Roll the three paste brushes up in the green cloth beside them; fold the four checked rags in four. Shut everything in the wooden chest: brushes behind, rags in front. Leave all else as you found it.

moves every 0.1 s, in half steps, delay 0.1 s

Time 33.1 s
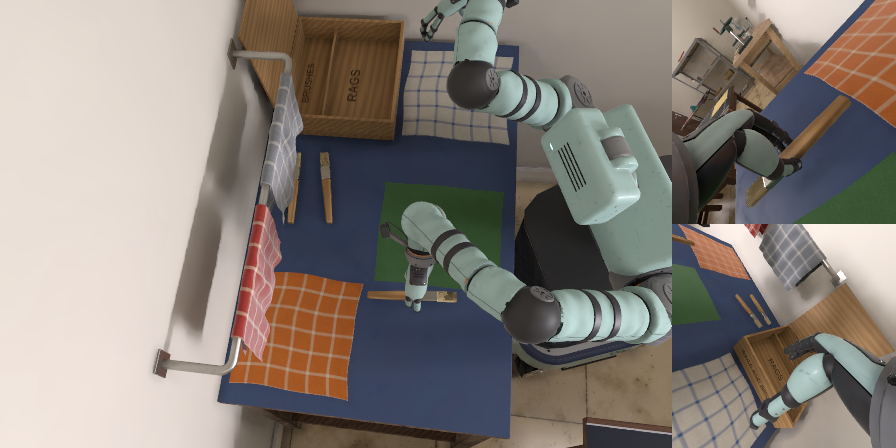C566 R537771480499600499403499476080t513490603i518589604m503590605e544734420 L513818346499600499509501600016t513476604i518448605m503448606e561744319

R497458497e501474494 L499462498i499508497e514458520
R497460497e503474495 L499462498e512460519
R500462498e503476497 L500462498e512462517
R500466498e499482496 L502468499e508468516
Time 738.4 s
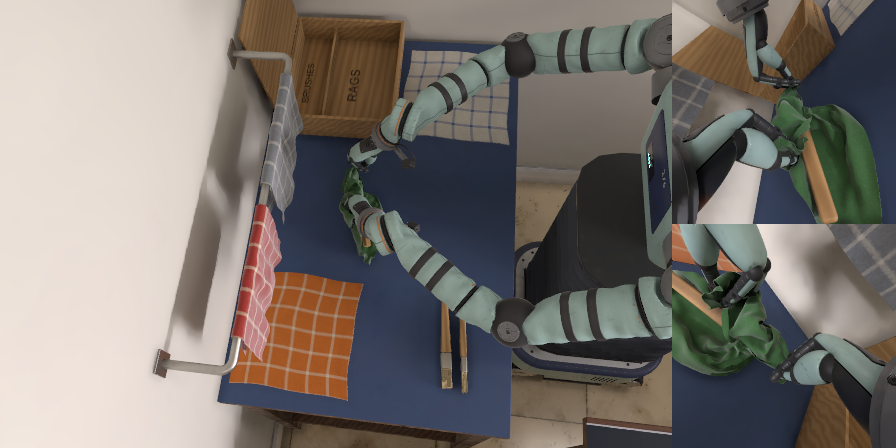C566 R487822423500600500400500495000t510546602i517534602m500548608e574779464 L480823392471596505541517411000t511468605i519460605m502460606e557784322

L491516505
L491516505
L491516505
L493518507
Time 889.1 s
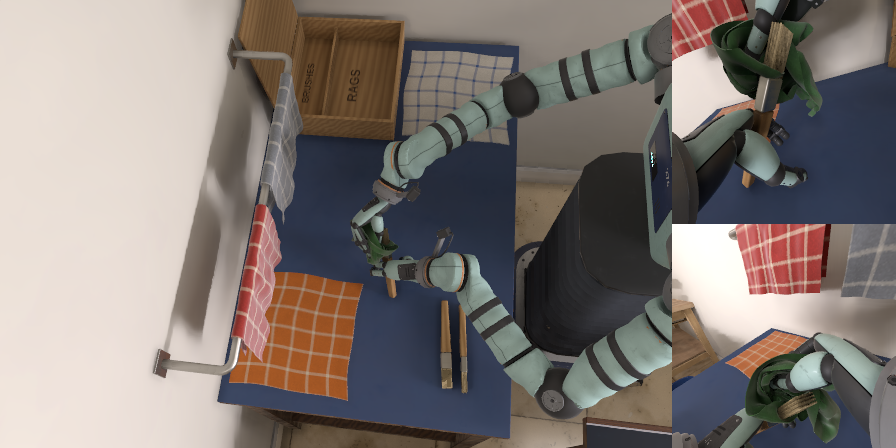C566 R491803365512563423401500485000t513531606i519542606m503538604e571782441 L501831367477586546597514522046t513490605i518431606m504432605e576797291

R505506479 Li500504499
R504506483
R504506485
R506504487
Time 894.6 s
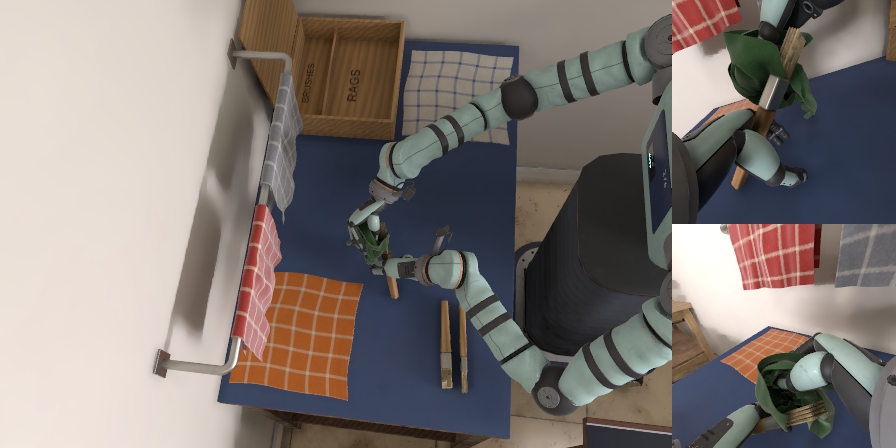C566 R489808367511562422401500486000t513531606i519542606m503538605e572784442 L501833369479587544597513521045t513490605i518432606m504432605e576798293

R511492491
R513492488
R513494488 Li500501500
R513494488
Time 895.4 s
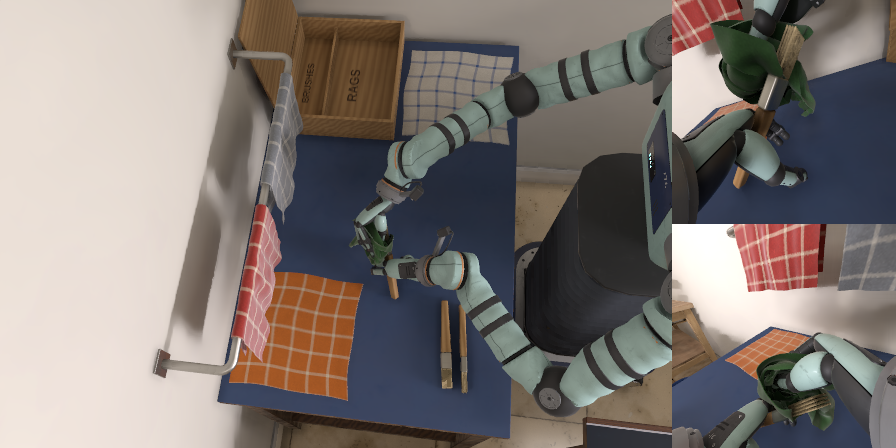C566 R493805366511562423401500486000t513531606i519542606m503539605e573785444 L501833368478587544597514521045t513490605i518433606m503432605e576798292

R514492484
R514492484 Li499500500
R511494489 Li500499500
hold
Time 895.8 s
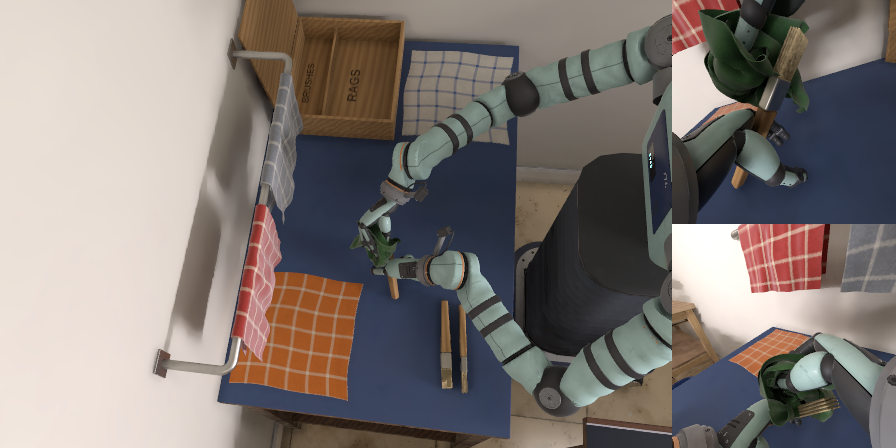C566 R495804364511562422401500486000t513531606i519542606m503539605e573786445 L501834369478587544597514521045t513490605i517433606m503432605e576798293

hold
hold
hold
hold
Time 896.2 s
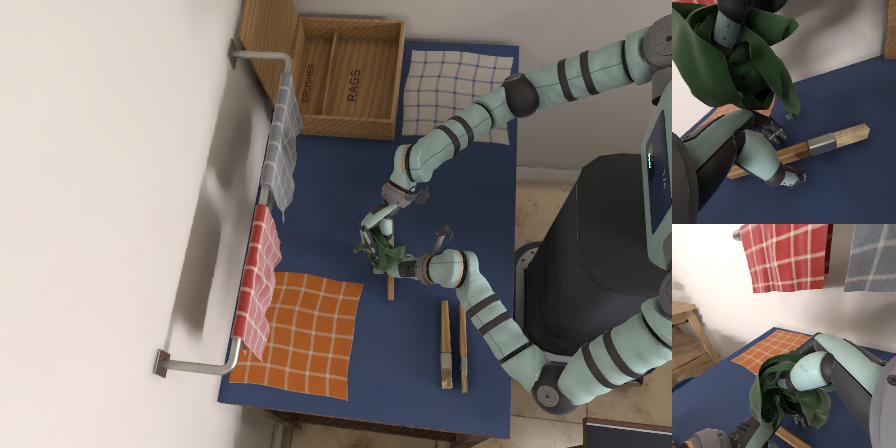C566 R495804364511562422401500486000t513531606i519542606m503539605e574786445 L501834370478587543597514520045t513490605i518432606m504432605e576798294

hold
R502498502
hold
hold
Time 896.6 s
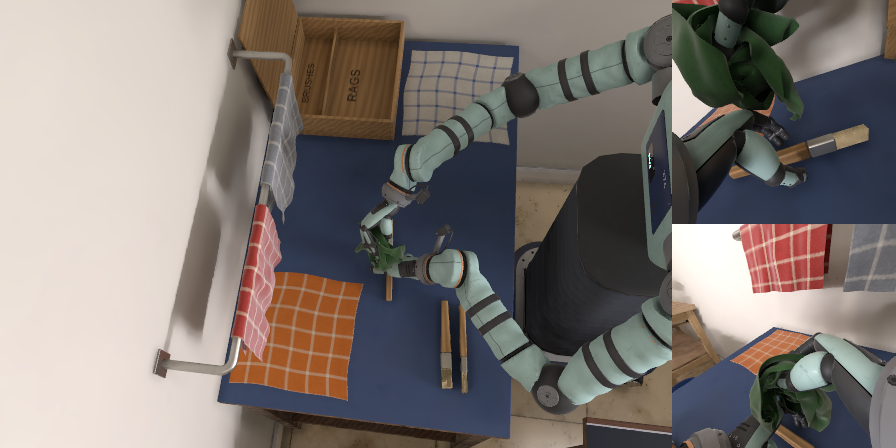C566 R495805364511561422401500486000t513531606i519542606m503539605e574786445 L501835370479588543597514520045t513490605i518432606m503432605e576798294

hold
hold
R503494510 Lt500498500i500502500m500501500
R504490518 Lt500499500i500501500m500500501
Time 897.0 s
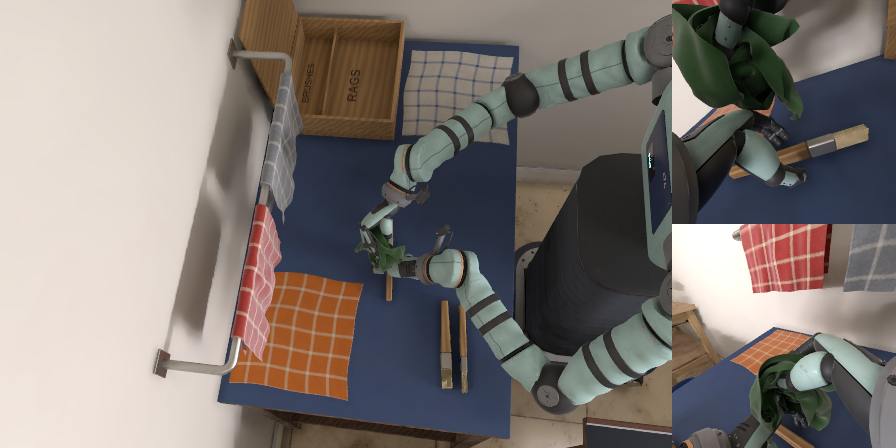C566 R495804364511562422401500486000t513531606i519542606m503539605e574787445 L501834370478588543597514520045t513490605i518432606m503432605e576798294

R506484528502500500500 Lt500493499i500504499m500502500
R505478538 Lt500498500i500502500
R504474544502500502500 L502496502t500496500i500503500
R504474548 Lt501489498i500508499m500505499
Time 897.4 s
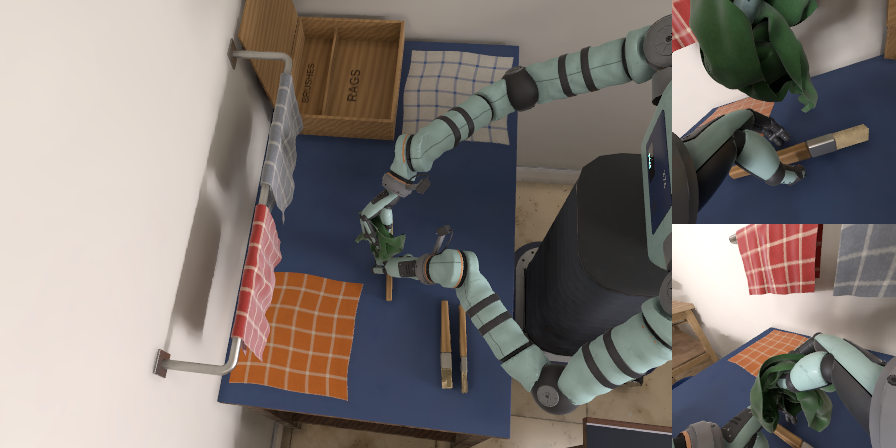C566 R496801371511563423401500487000t513531606i519542606m503539605e574786452 L501835370478588543597514520039t513486604i518435605m504434605e576798294

R504472548502500500500 Lt500499500i500501500m500501500
R504472548 Lt500502500m500502500
R506472546502498500500 L502496500498500498500
R510474545504500499500 L502496502494502497500
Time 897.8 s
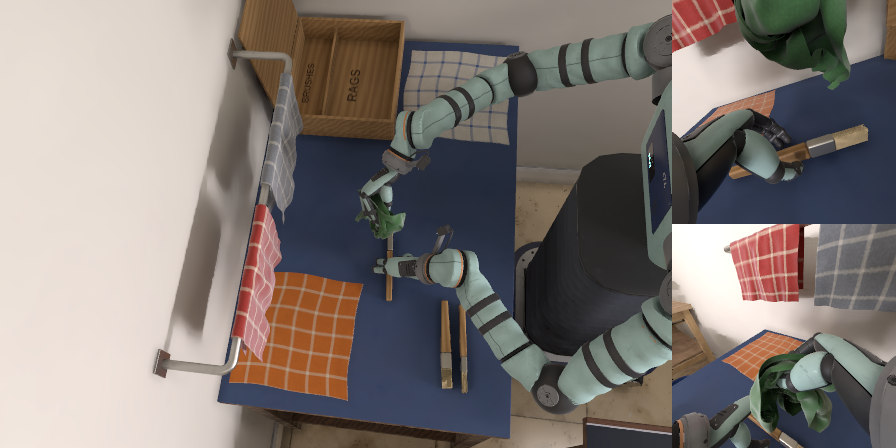C566 R496796382510564424401500487000t513531606i519542606m503539605e575784460 L501834370479588543597514520034t513483604i518437605m504436605e576798294

R512474545504502501500 L500496502490504497500
R514472545504502501500 L498496502485506496500
R514470545506502499500 L499494504483508492500
R516472544506502499500 L501494504483508492500
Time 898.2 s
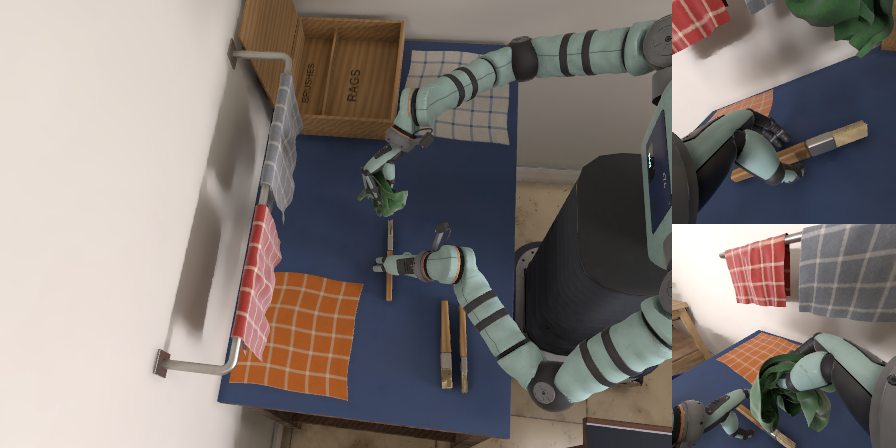C566 R498790393509567426401500488000t513531606i519542606m503539605e577781468 L501834370484593534598511515035t513484604i518437605m504437605e572796296

R516472544504502499500 L500496502483508492500
R516470544504502501500 L498496502483508492500
R516470544506502501500 L498496502481508494500
R518472542506504499500 L498496502481508494500
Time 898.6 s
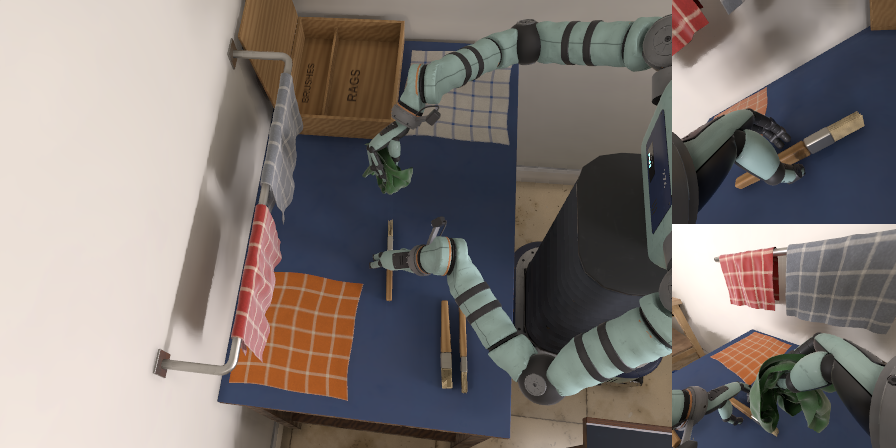C566 R501784403507570429400500490000t513531606i519542606m503539605e580778476 L500834370491597522599507507035t513484604i518437605m504437605e568792299

R517472540506504499500 L501496504481508492500
R517474540508502501500 L500498502479508493500
R517476538510502501500 L500500502479508495500
R516478534510504501500 L502500502481506494500e482484520
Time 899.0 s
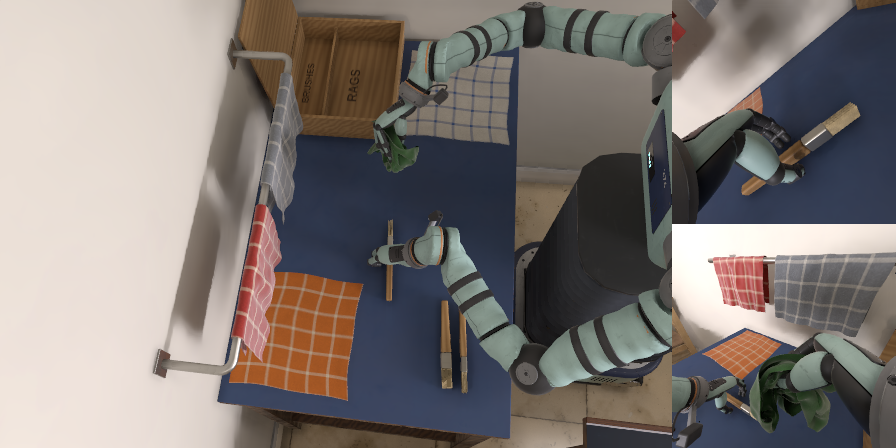C566 R504780411504573432400500493000t513531606i519542606m503539605e583774484 L500835370497600509600503501035t513484604i518437605m504437605e564790303

R513482525 L502498502487506496500
R508486515504502499500 L500498500492504497500
hold
hold
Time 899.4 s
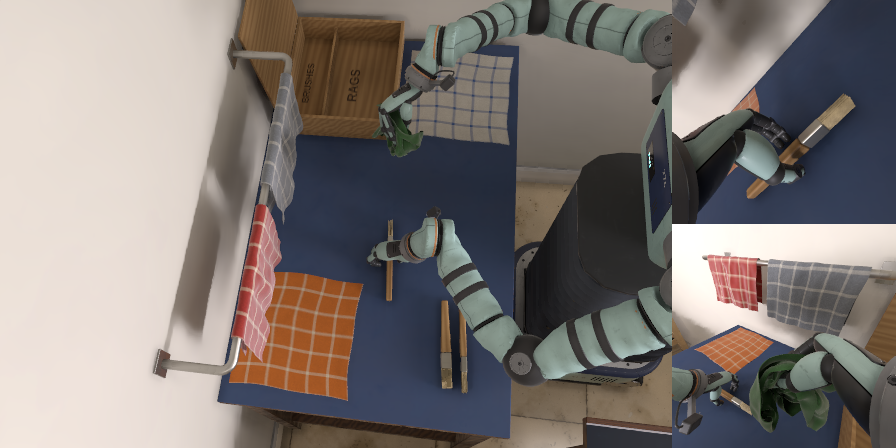C566 R506777416503576436400500495000t513531606i519542606m503539605e584771487 L500835371500600500600500497035t513484604i518437605m504437605e562788305

hold
hold
R504496499
hold
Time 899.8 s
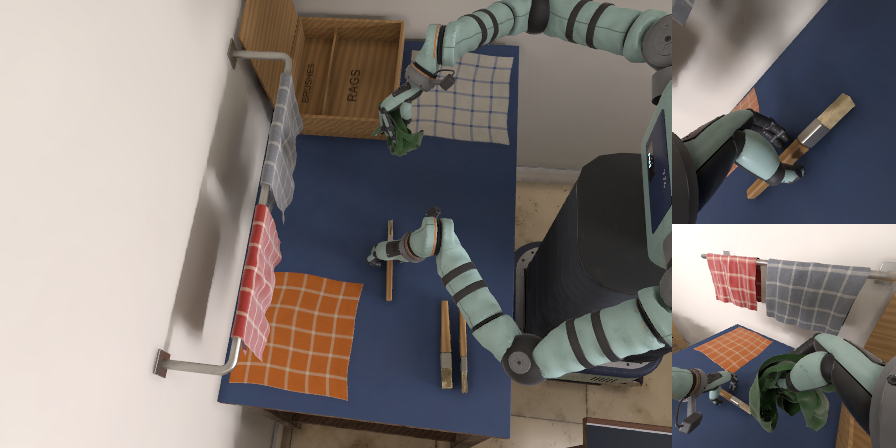C566 R506777416503576436400500495000t513531606i519542606m503539605e584771487 L500835371500600500600500497035t513484604i518437605m504437605e562788305

R502498500 Lt500496500i500505500m500504500
hold
Lt500496500i500505500m500504500
Lt500496500i500505500m500504500
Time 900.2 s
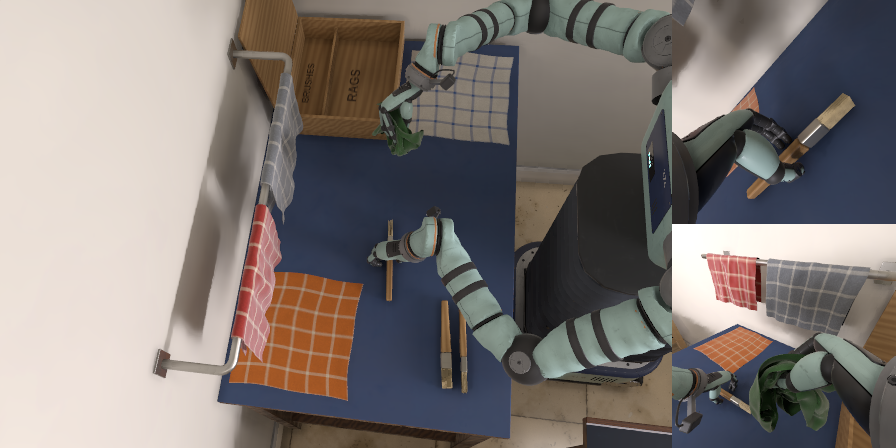C566 R506777416503576436400500495000t513531606i519542606m503539605e584771487 L500835371500600500600500498029t513482604i518441605m504440605e562788305

Li500505500m500504500
Lt500497500i500505500m500504500
Lt500497500i500505500m500504500
Lt500496500i500505500m500504500
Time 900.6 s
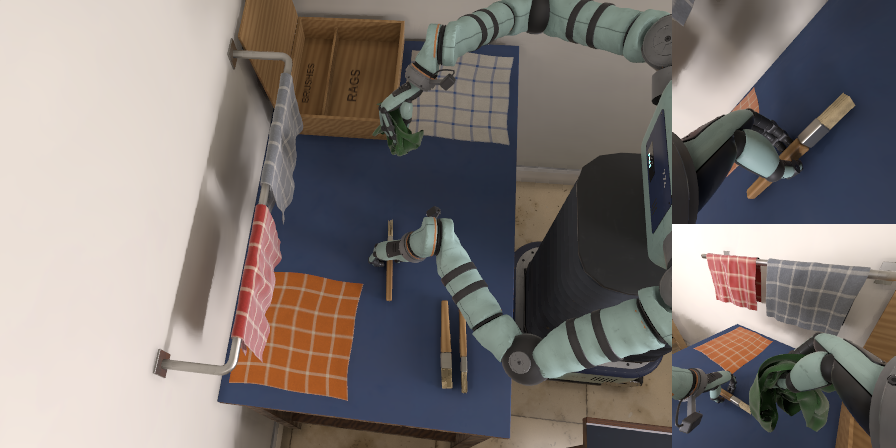C566 R506777416503576436400500495000t513531606i519542606m503539605e584771487 L500835371500600500600500498020t513478604i518447605m504445605e562788305

Li500506500m500504500
Lt499496500i500506500m500504500
Lt499496500i500506499m500504500
Lt500501500i500501499m500504500
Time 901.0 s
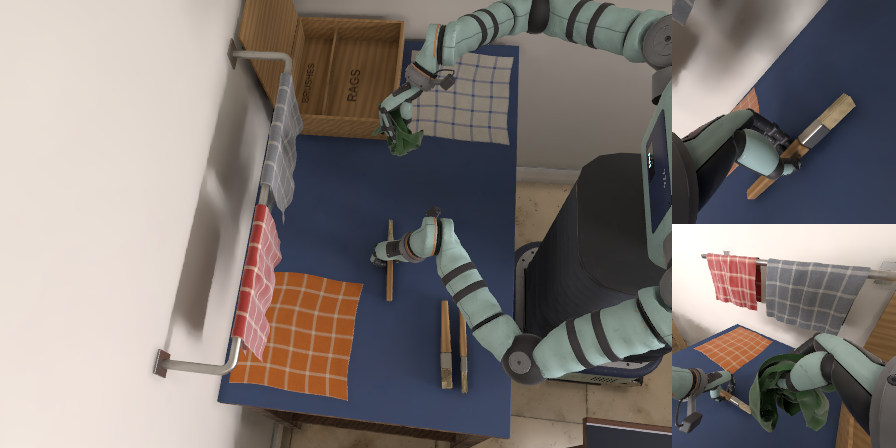C566 R506777416503576436400500495000t513531606i519542606m503539605e584771487 L500835371500600500600500498012t513475604i518452606m504449605e562788305

Lm500504500
Lm500505501
Lt500495499i500503500m500499500
Lt500490498i499505499m500500499
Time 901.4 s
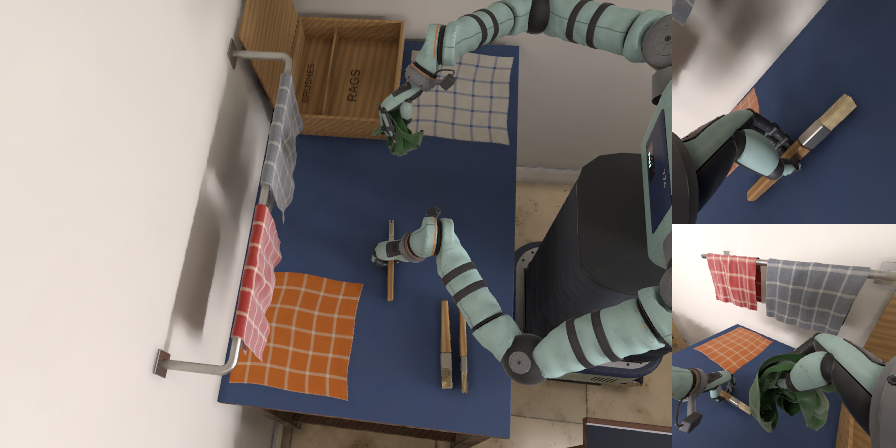C566 R506777416503576436400500495000t513531606i519542606m503539605e584771487 L500835371500600500600500498011t513477605i518453605m504453606e562788305

Lt501486497i499507498m500501498
Li499507497m500503498
Li500508497m500504498
hold
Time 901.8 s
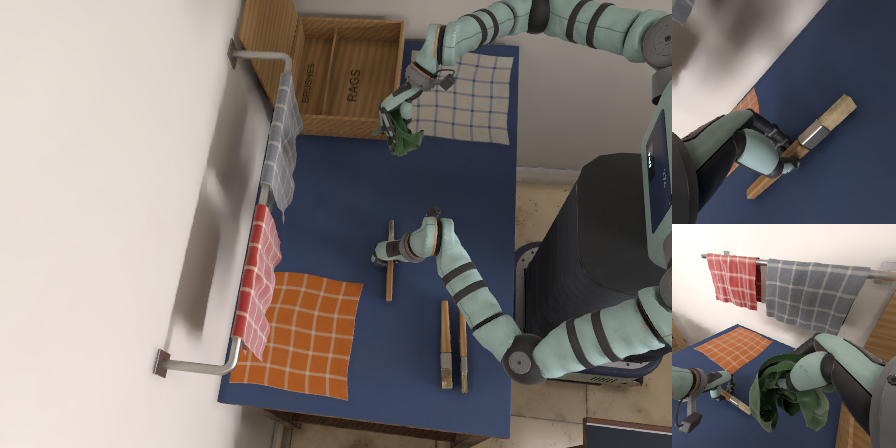C566 R506777416503576436400500495000t513531606i519542606m503539605e584771487 L500835371500600500600500498009t512474604i517453605m503452605e562788305

hold
hold
hold
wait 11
L504494498
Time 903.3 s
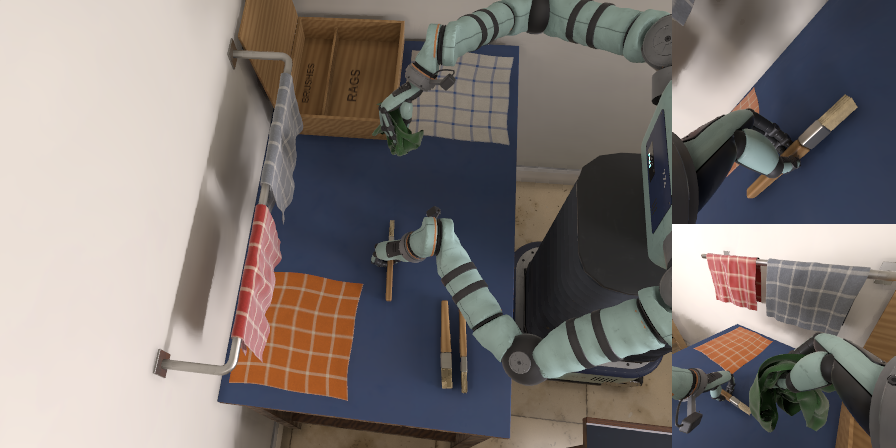C566 R506777416503576436400500495000t513531606i519542606m503539605e584771487 L500835371500600500600500498009t512474605i518453605m503452605e562788305

L503490496
L503484492
L502478488
L502476484
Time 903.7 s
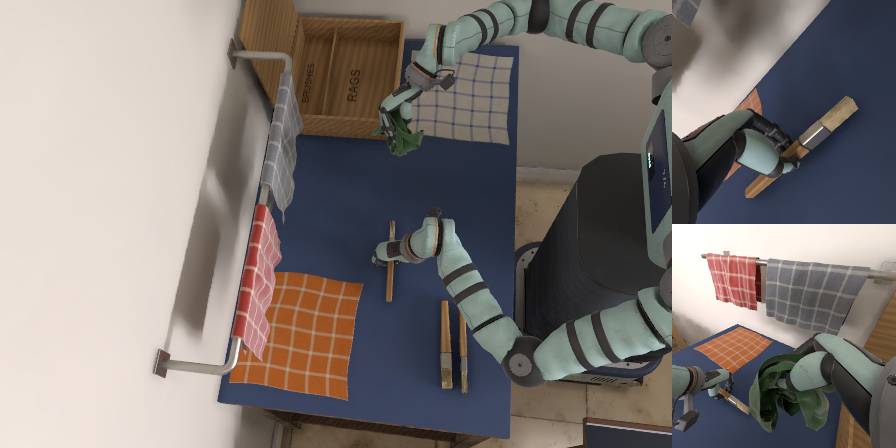C566 R506777416503576436400500495000t513531606i519542606m503539605e584771487 L500833369500600500600500497009t512474605i518453605m503452605e562787303

L504476481
L507480473
L510484464500502500500
L512488452500504500500
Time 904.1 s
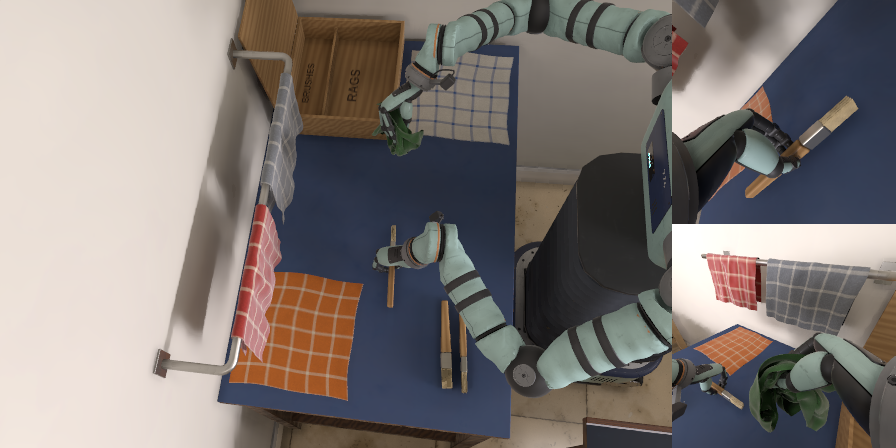C566 R506777416503576436400500495000t513531606i519542606m503539605e584771487 L501829363500600500600500497009t512474605i518453605m503452605e563786297

L515494442500504500500
L516498435500504500500
L516496433500506500500i499509497
L516496435e523480443
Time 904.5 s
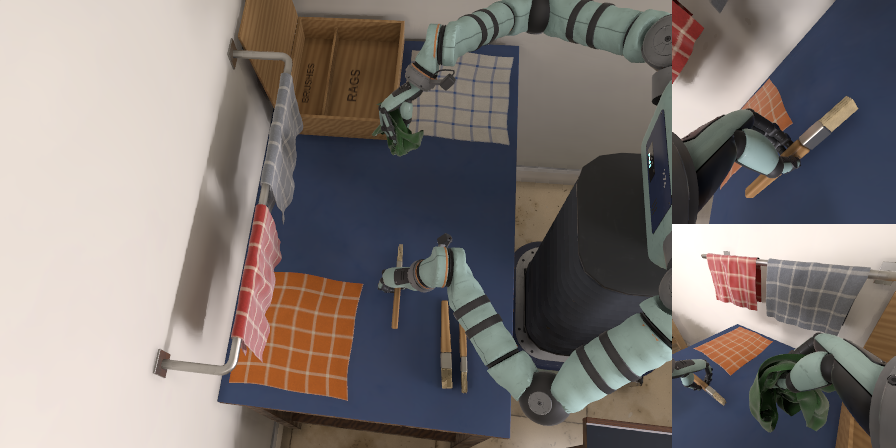C566 R506777416503576436400500495000t513531606i519542606m503539605e584771487 L505828349500600500600500493009t512474605i518453606m503452605e569784284

L516498435500504498500
L516498433500506498500
L516496435
L515498442500504500500
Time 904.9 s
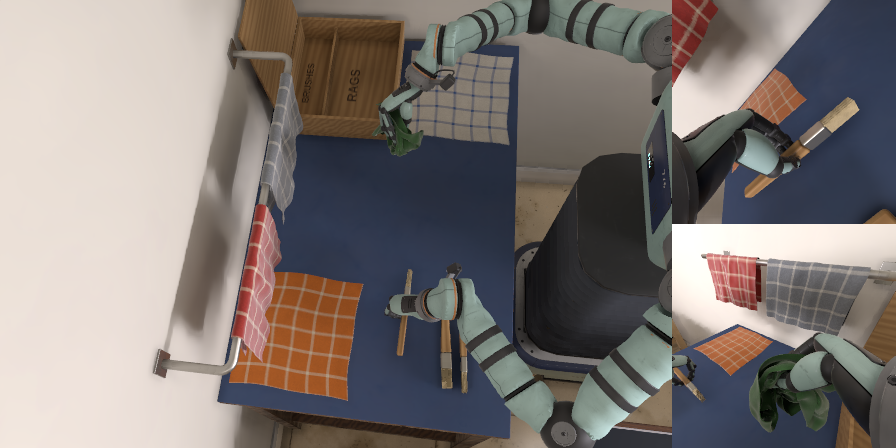C566 R506777416503576436400500495000t513531606i519542606m503539605e584771487 L508828335500600500599500490009t512474605i518454606m503452605e575779272

L513502448
L511506460
L509510475498502500500
L506514483
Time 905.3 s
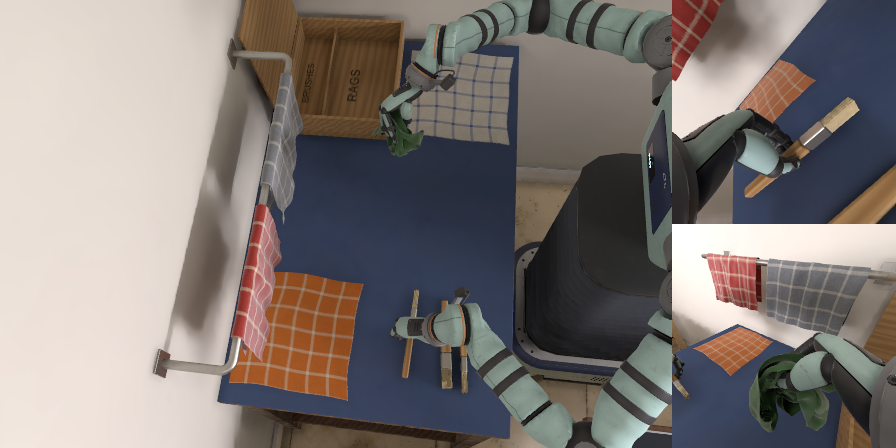C566 R506777416503576436400500495000t513531606i519542606m503539605e584771487 L510830326500600500599500488009t512474605i518454606m503452605e581777266

L504516487500500500500
L507514489
L505512491
L503508494
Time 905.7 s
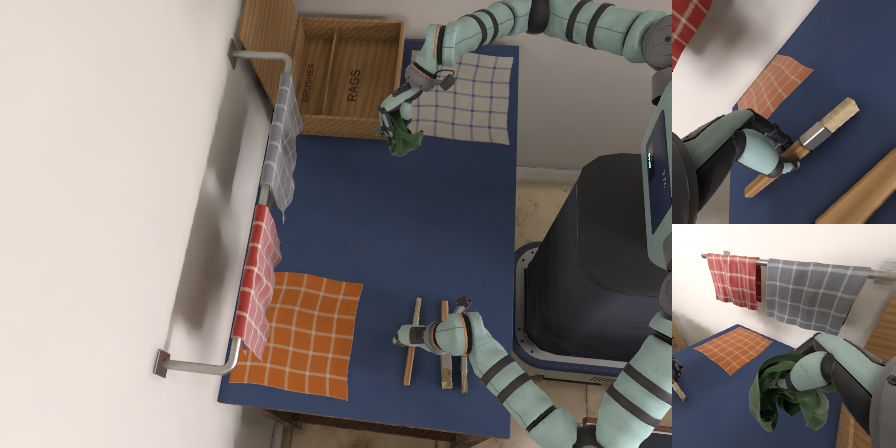C566 R506777416503576436400500495000t513531606i519542606m503539605e584771487 L511834323500600500599500487009t512474605i518454606m503452605e583777265

L503506496
hold
hold
hold
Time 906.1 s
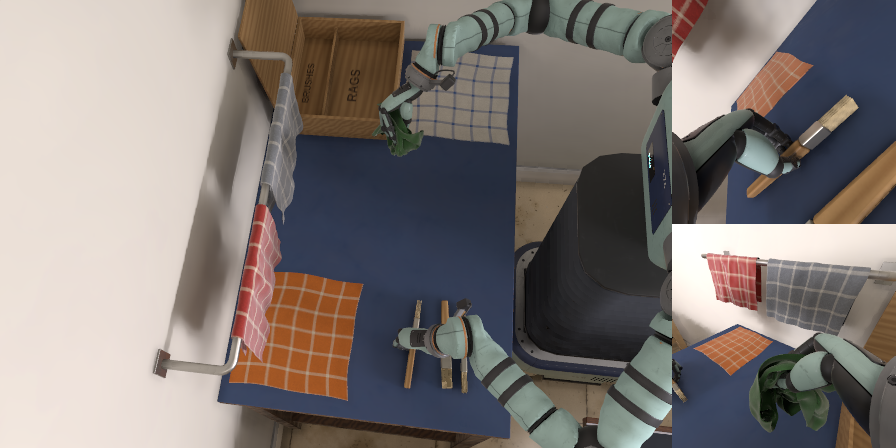C566 R506777416503577436400500495000t513531606i519542606m503539605e584771487 L511835323500600500599500488009t512475605i518453606m503452605e583778265

hold
hold
L502498502
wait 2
Lt501494498i499505498m500502499
Lt501500500i500501500m500501500
Lt500501500i500499500m500499500
Lt500501500i500498500m500498500
Lt500502500i500498500m500497500
Lt500503500i500497500m500497500
Lt500507500i500489500m500491500
Lt500508500i500487500m500490500
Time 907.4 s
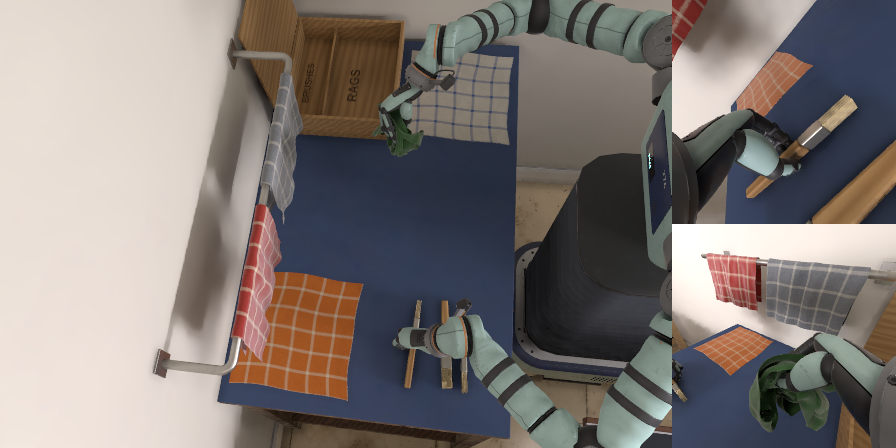C566 R506777416503577436400500495000t513531606i519542606m503539605e584771487 L511835323500600500599500488016t512478605i518450606m503448605e583778265

Lt501504500
hold
Lm500498500
hold
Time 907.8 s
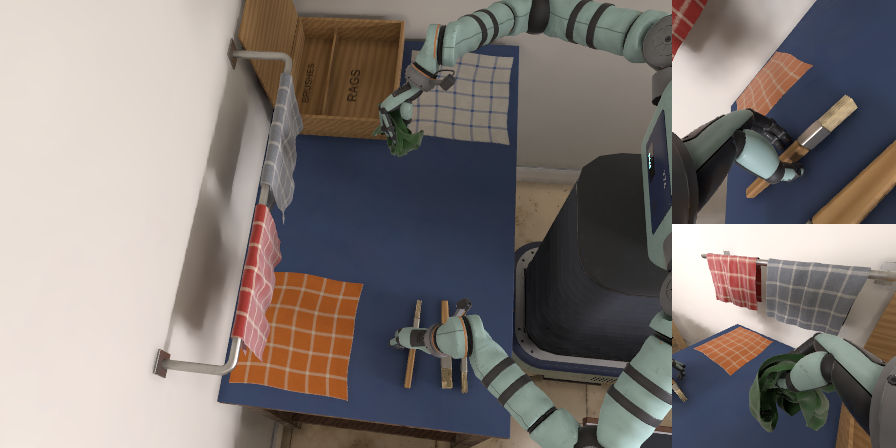C566 R506777416503577436400500495000t513531606i519542606m503539605e584771487 L511835323500600500599500488032t513483605i518438606m503438605e583778265

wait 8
L502492502
L502486502
L502478502
L502470502
